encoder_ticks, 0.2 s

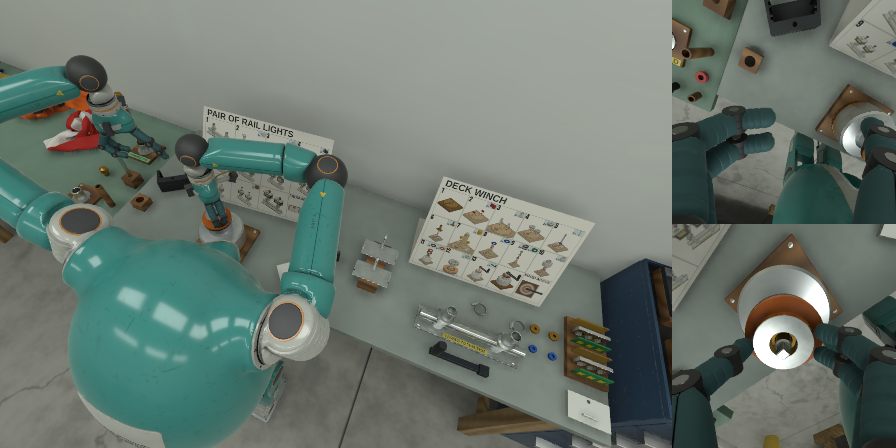R joints 113 16 -71 100 -80 90 55, 288 133 173, 0 1 -100, -59 -81 -1, 55, tips 0 -37 146, 12 35 146, -12 35 146. L joints 89 112 -55 124 -63 97 -26, 312 376 263, 0 0 -100, 42 -91 1, 77, tips 0 79 144, 12 -15 131, -12 -15 130. Torso joints 467. Base. Camera -119 -320 954, 54 14 -83, 37 -93 9
3339,2230,1241,3188,1134,3067,2670,55,0,-37,146,12,35,146,-12,35,146,3061,3319,1418,3463,1335,3149,1751,77,0,79,144,12,-15,131,-12,-15,130,467,0,0,2048

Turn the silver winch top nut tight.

3322,2227,1257,3192,1118,3082,2339,55,0,-37,146,12,36,146,-12,35,146,3061,3319,1418,3463,1335,3149,1751,77,0,79,144,12,-15,131,-12,-15,130,467,0,0,2048
